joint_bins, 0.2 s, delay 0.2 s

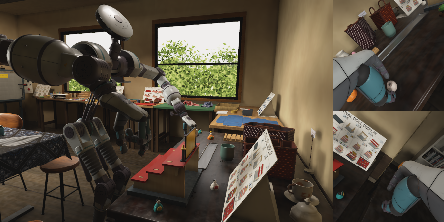R joints 83 97 -69 102 86 -42 9, 600 -660 290, 0 0 -100, 100 0 0, 19, tips 21 31 153, 22 86 155, 9 54 92. L joints 74 85 -93 118 26 -19 49, 516 401 39, 6 -3 -100, -91 40 -7, 24, tips 21 -28 153, 22 -89 154, 9 -55 92. Torso joints 468. Base. Camera 901 -1201 496, -34 93 -15, 94 34 1

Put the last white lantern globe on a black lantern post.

128 128 128 128 128 128 128 40 128 128 128 128 128 128 128 128 128 127 128 128 127 128 129 128 52 128 130 129 128 126 129 128 128 128 128 128 128 128
